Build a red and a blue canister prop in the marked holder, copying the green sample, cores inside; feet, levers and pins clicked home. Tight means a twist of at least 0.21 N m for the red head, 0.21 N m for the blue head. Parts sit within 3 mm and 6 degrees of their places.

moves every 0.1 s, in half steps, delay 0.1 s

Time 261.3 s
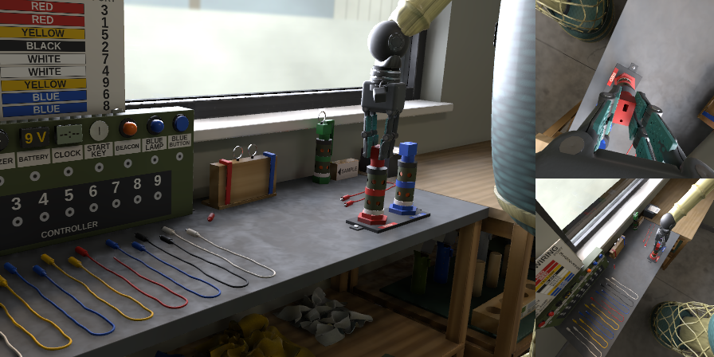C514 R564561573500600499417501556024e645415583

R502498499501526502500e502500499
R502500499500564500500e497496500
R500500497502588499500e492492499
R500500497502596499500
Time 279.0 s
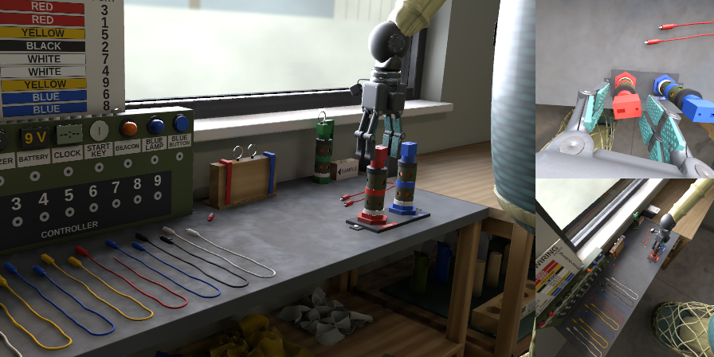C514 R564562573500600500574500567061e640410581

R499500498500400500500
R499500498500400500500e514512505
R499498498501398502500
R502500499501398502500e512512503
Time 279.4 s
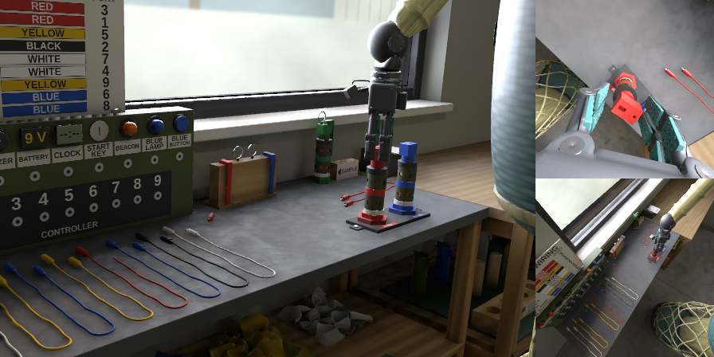C514 R564562573500600499506501600061e642413582

R500500500503398500500e511510504
R499500498500398500500e511510504
R499498498500398500500e507508502
R502500499500400500500e510508503
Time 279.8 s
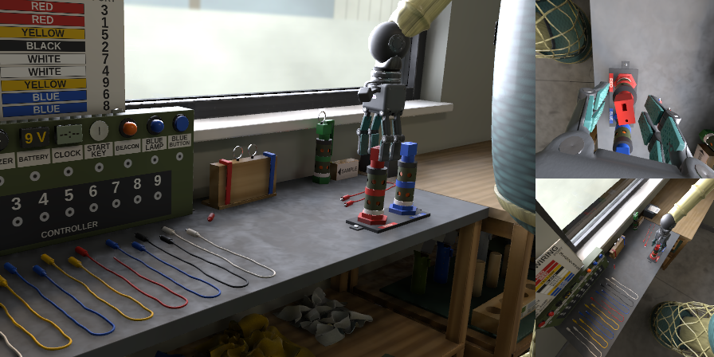C514 R564562574500600500435500576061e645415583

R502498499500398500500e510508503
R502500499501398502500e508508501
R500500500501400502500e508506501
R502498499500398500500e508508501
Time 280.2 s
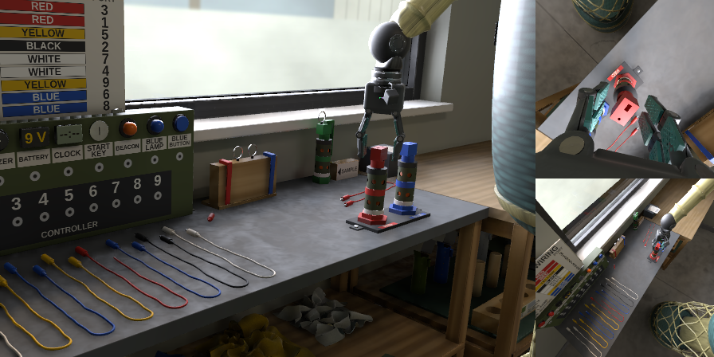C514 R564562574500600500400500509061e647417584

R500498500500398500500e510506503
R500500500501400502500e507506502
R498500501501400502500e507508502
R498500501500406500500
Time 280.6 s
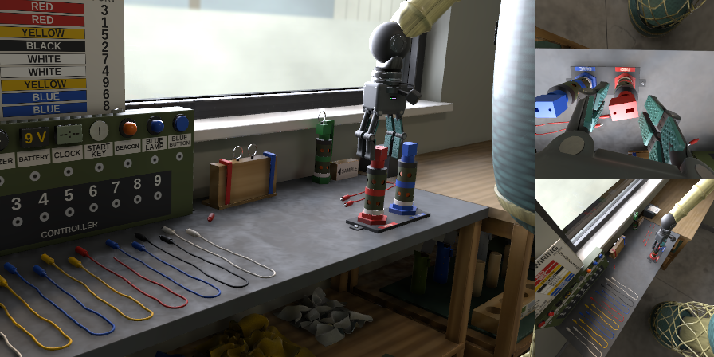C514 R564562574500600500422500437061e648418584

R500498500500434500500
R500498500500472500500e503504500
hold
hold
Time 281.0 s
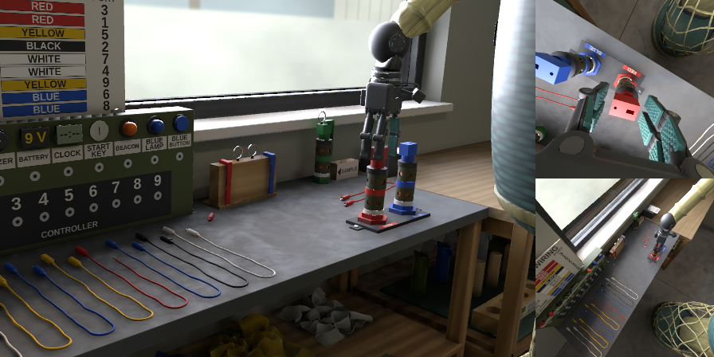C514 R564562574500600500445500417061e649418584

hold
hold
R500500497500502500460
R500500497500500500460
R500500500500500500460
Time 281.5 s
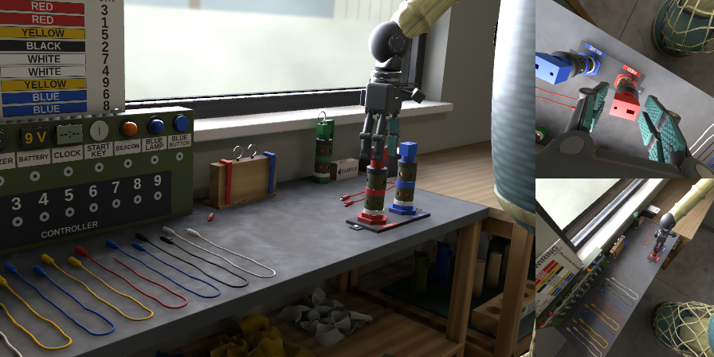C514 R565562574500600500444500417049e649418584

R500498500500500500462
R499498498
hold
R499498498500512500500
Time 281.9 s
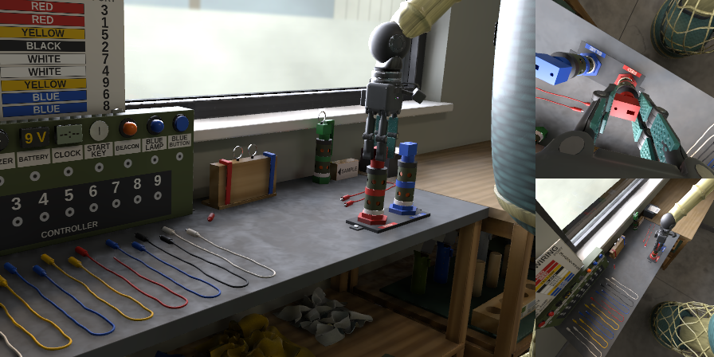C514 R565562574500600500444500417036e649418584

R500498497500544500500e499498498
R500498497500574500500e499498498
R500498497500592500500e496494498
R499498496500600500500e494494499
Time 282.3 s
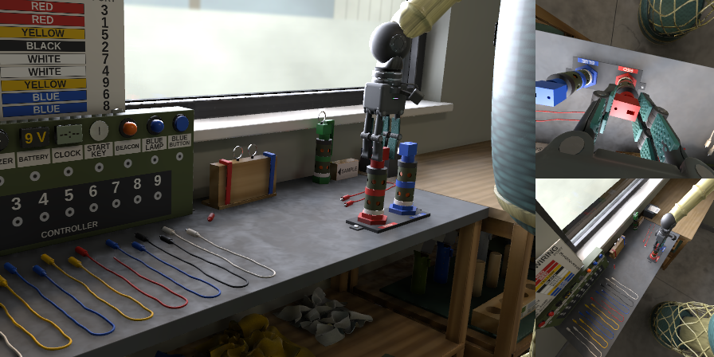C514 R565562574500600500411500454036e648418584

R499498496500602500500e493494498
R499498496499602498500e493496498
R499498496499602498500e493496498
R499498496499602498500e492494499
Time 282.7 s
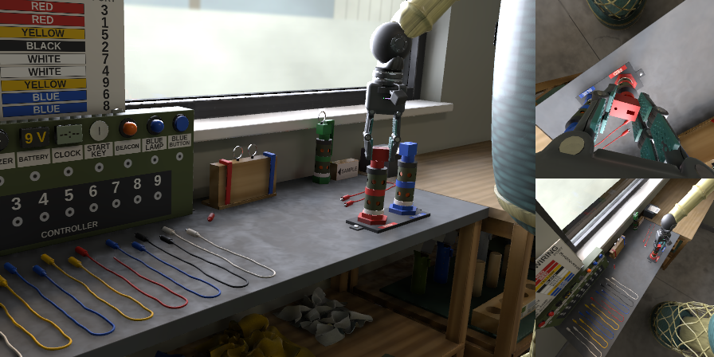C514 R565562573500600500404500528036e647416583

R498498497499604498500e492494499
R498498497499604498500e492494499
R498498497499602498500
R498498497497602500500e489494499
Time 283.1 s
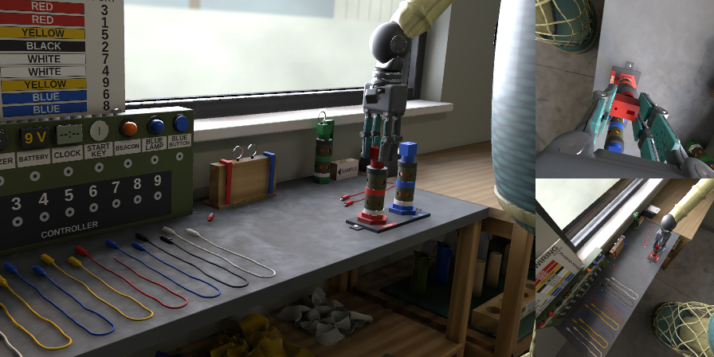C514 R564562573500600501451499587036e644414583

R499498498497602500500e497498500
R499498498497604500500e494498499
R499498498497602500500e493496498
R497498500497602500500e493496498
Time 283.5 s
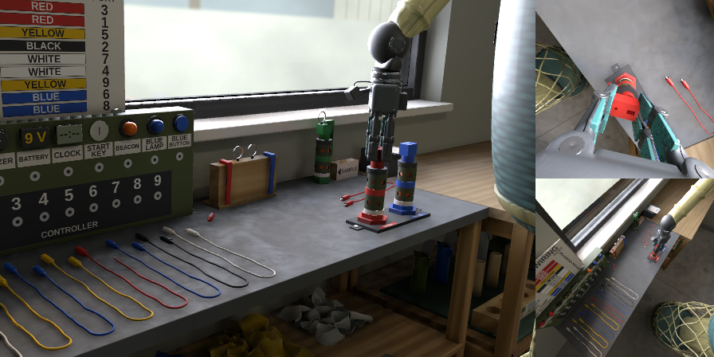C514 R564562573500600501527499596036e641413582

R497498500497602500500e493496498
R499498498498602501500e493494498
R500498500498604501500
R500498500498602501500e495492497
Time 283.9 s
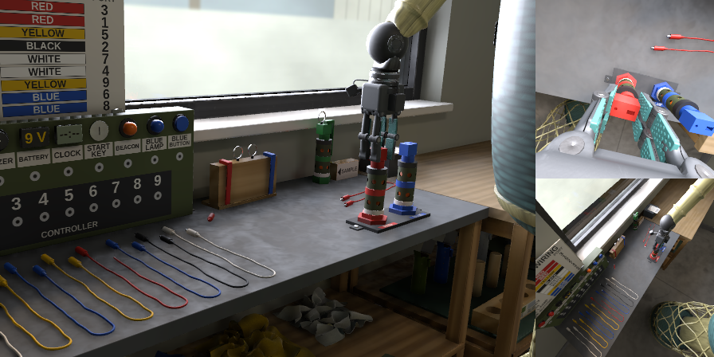C514 R563562573501600501587499550036e637410582

R500498500498602501500
R500498500498602501500e492490496
R500498500498602501500
R500498500498596501500e491488495
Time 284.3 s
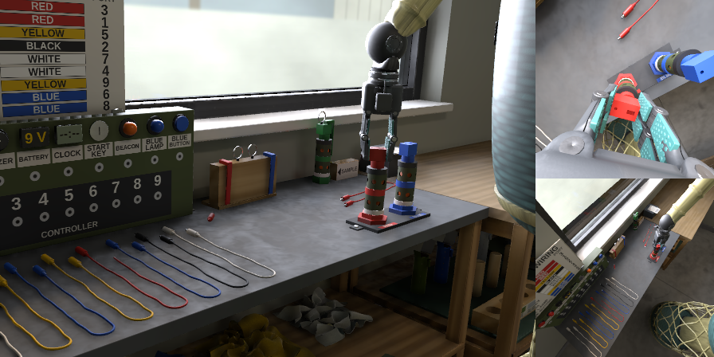C514 R563562574501600500597499476036e634407580

R500498500500578503500
R502498499500542503500
hold
hold
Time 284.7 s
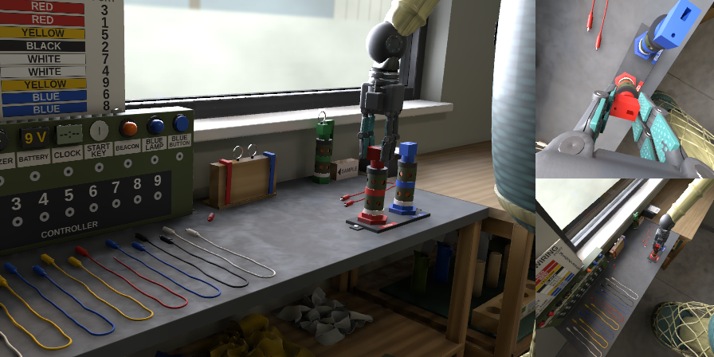C514 R563562574501600500582499443036e632406579

R499498498500500503525
hold
hold
R500500497500500500500
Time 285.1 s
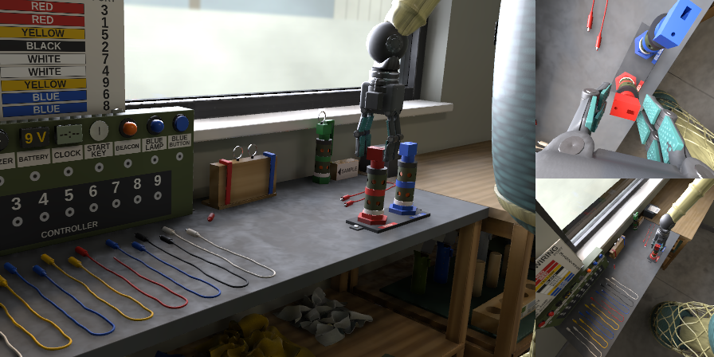C514 R563562574500600500582500443061e632406579

hold
R499500498500472500500e514508505
R500498497500432500500e523516507
R502498496501410502500
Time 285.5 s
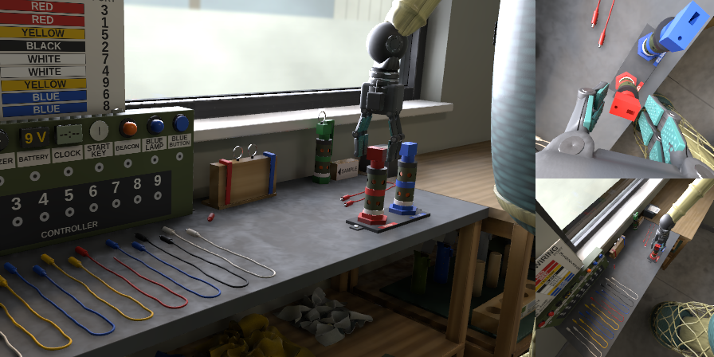C514 R563562574500600500593500464061e635407580

R502500496501400502500e523516507
R500500497500398500500e523518507
R499500498500400500500e518516506
R500498500500400500500e517512505
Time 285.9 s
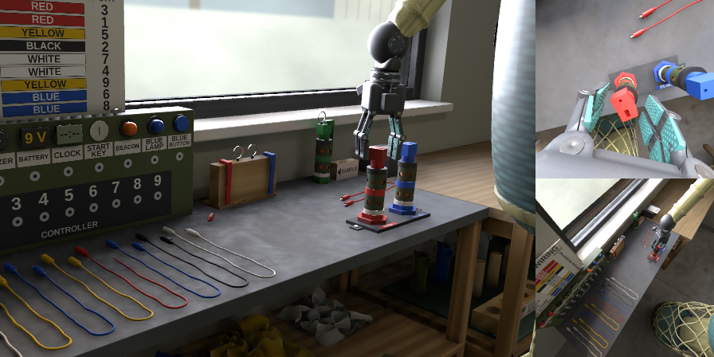C514 R564562573500600500593500538061e639411582

R502498499500398500500e517512505
R502500499501400502500e517512505
R502500499501400502500e512510503
R500500500502398499500e508510504
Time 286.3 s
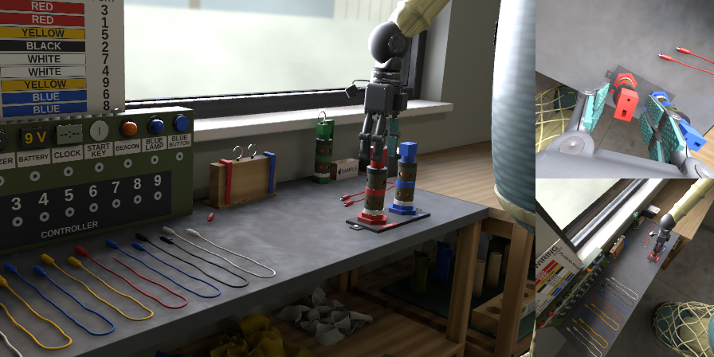C514 R564562573500600500540501592061e642413583

R499498498502398499500
R499498498500398500500e510508503
R499500498500400500500
R502500499500400500500e511510504
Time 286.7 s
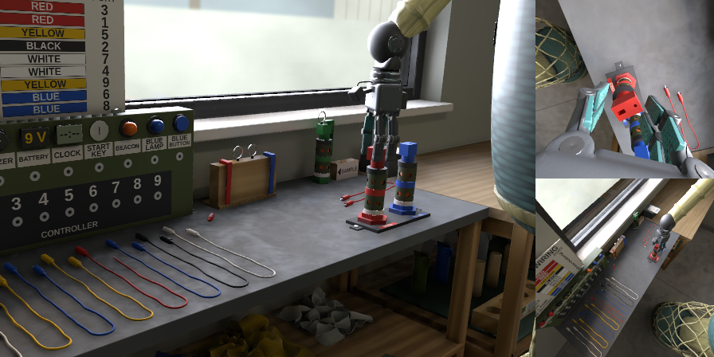C514 R564562573500600500464500593061e644415583

R500498500501400502500
R499500498501398502500e512510503
R499500498500398500500
R500500497500398500500e507506502
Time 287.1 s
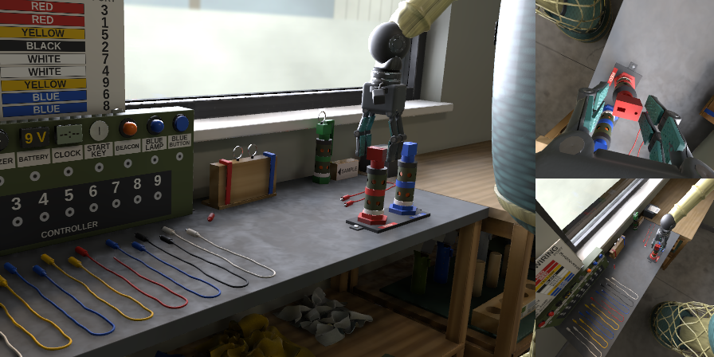C514 R564562573500600500409500542061e646417584

R499498498500398500500e510508503
R500498500500400500500
R500500500501400502500e506504501
R499500498501400502500e506504501
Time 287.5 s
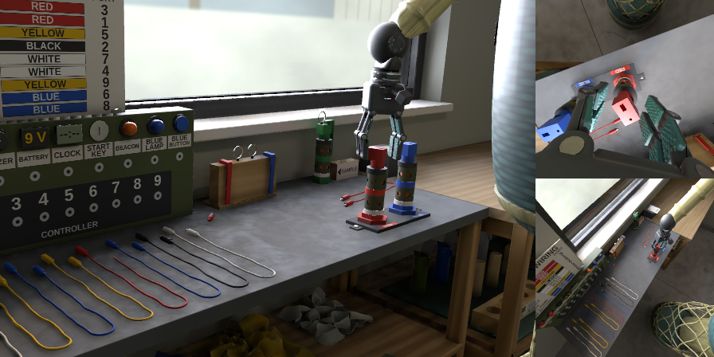C514 R564562574500600500406500467061e647418584

R500500497500402500500e506506501
R499498498500410500500
R500498500500446500500e504504502
R500498500500482500500
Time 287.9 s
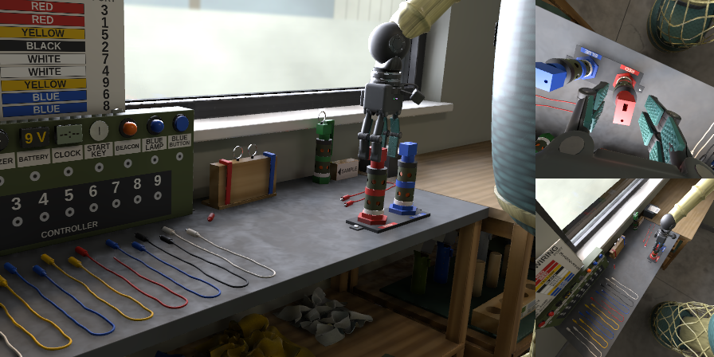C514 R564562574500600500442500419061e648419584

R500500497500498500500
hold
hold
hold
R500500500500500500460
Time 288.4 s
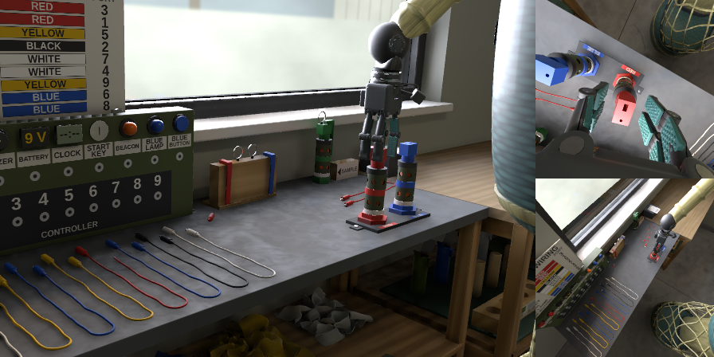C514 R564562573500600500442500418061e648419584

R500500500500500500460
R499498498500500500460
R499498498500500500460
R499500498500500500477
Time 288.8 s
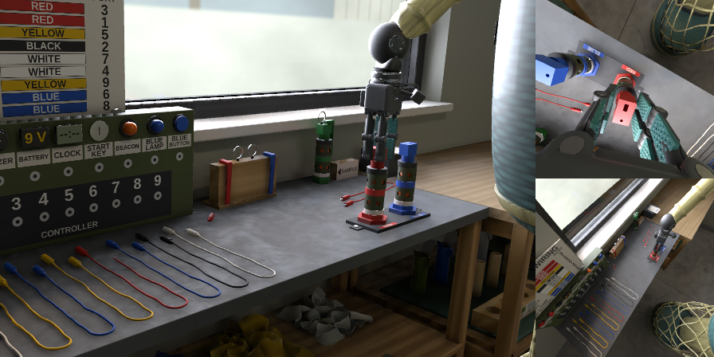C514 R564562574500600500442500418023e648419584

hold
R499500498500520500500
R499500498500556500500e499498498
R499500498500584500500e499498498
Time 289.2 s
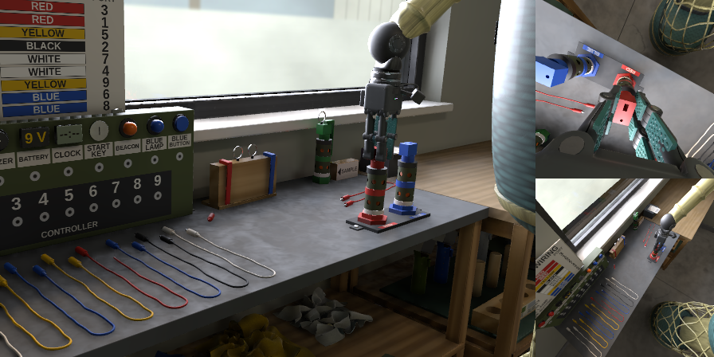C514 R564562574500600500433500426023e648418584

R499500498500598500500e497498500
R499500498500602500500
R499500498499600498500e494494499
R499500498499602498500e497498500
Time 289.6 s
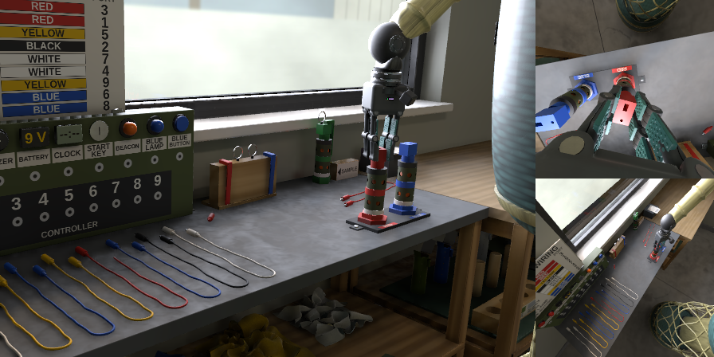C514 R564562573500600500401500489023e646417584

R500500500499600498500e497498500
R500500500499602498500e494494499
R500500500499602498500e494494499
R500500500499600498500e494494499
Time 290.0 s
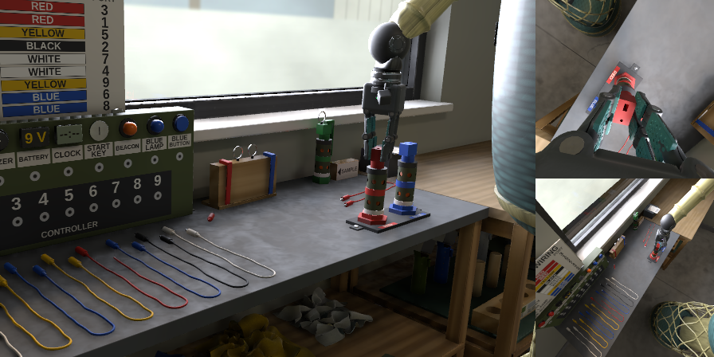C514 R564562574500600500421500561023e645416584

R502500499499602498500
R502500499497602500500e493494498
R499500498497600500500e500498500
R502500499497602500500e497498500
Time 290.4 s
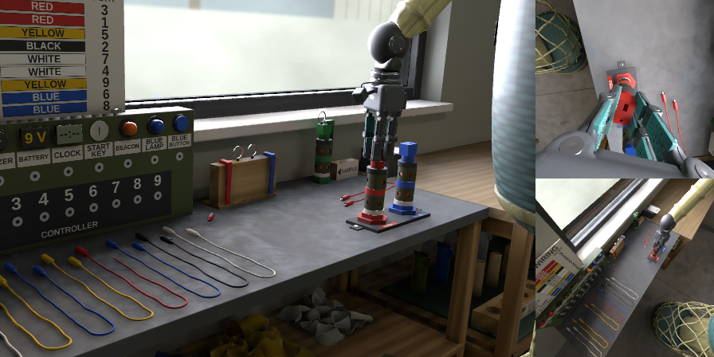C514 R564562574500600501485499599023e643414583

R502500499497604500500e496494498
R500500497497602500500e496496498
R500500497498602501500e495494497
R500500497498602501500e492492496
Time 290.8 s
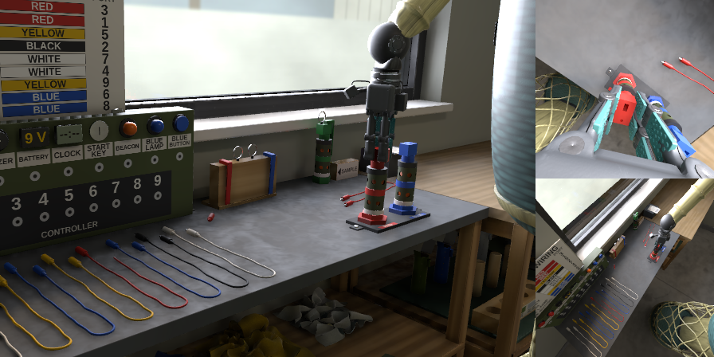C514 R564562574500600501558499581023e641412582

R500500497498602501500e492492496
R500500497498602501500e493492498
R500500497498602501500
R500500497498602501500e489488496
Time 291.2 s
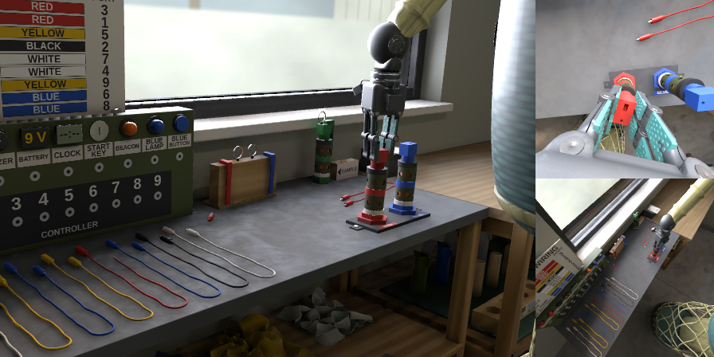C514 R564562574500600501598500518023e637409581

R500498497498602501500
R500498497498600501500e488488494
R499498498498596501500e488490494
R499498498498574501500
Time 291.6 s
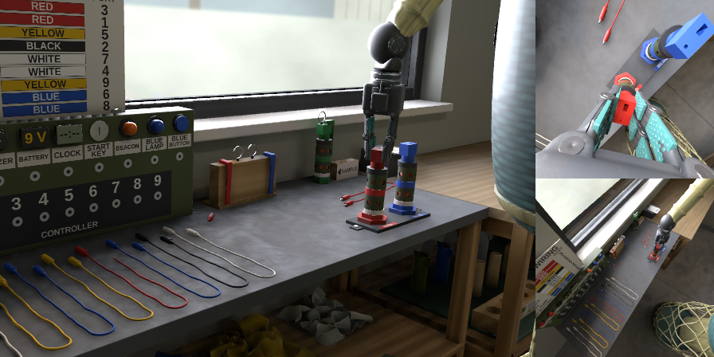C514 R564562574500600500584500446023e633406580

R499498498498538501500
hold
hold
R499498498498502501514
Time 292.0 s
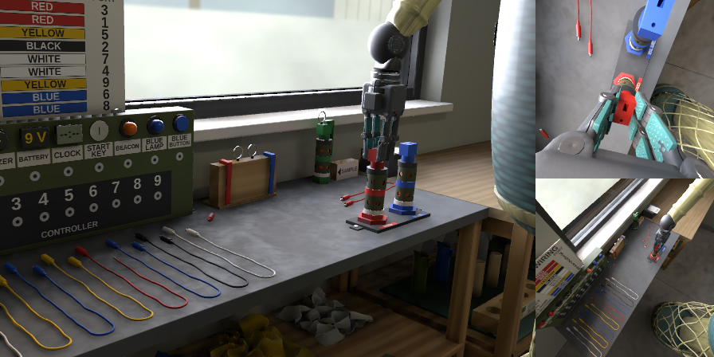C514 R564562574500600500569500428023e632405579

hold
hold
hold
R502496499
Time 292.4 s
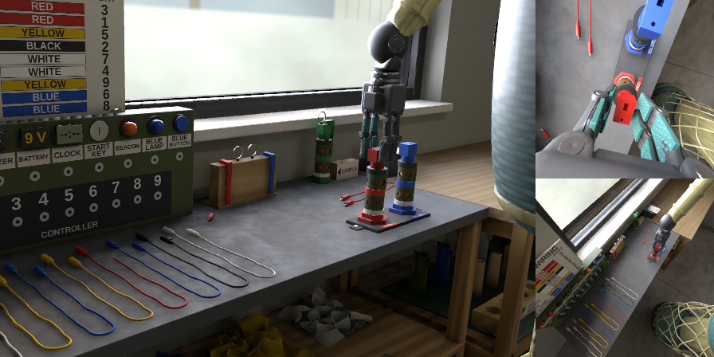C514 R564562573500600500569500427038e633406579

R499480498e516492495
R497462500e527484489
R489456506502492499500e525484490
R478460514502480499500
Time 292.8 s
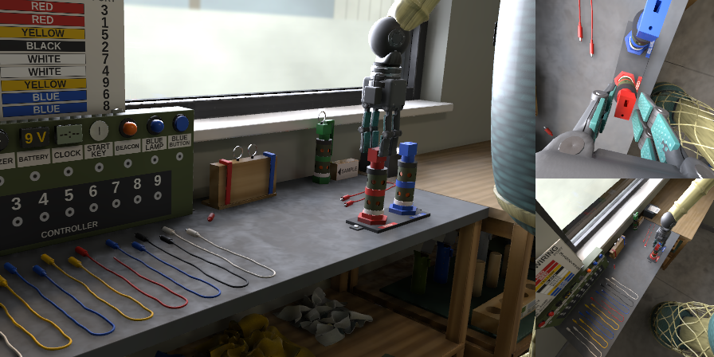C514 R564557574500600500569500428038e637403578

R455478533502460499500
R437496549502444499500e479532519
R429506555502438499500e471542525
R431508554502440499500e466542524
